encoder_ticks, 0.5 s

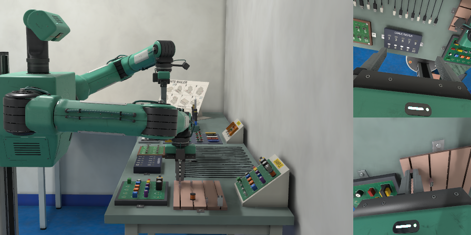R joints 88 10 -98 91 88 -82 -7, 543 58 34, 0 -1 -100, 100 -3 0, 6. L joints 114 58 -89 115 -69 104 -121, 482 281 291, 0 0 -100, 0 -100 0, 110. Torso joints 554. Camera 487 -1586 503, 3 99 -15, 100 -2 1
3053,2161,930,3088,3049,1113,1971,6,3344,2708,1036,3354,1260,3227,676,110,554

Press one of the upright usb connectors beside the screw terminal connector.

3103,2212,956,3241,3086,1082,2068,0,3349,2705,1038,3350,1265,3233,676,110,549
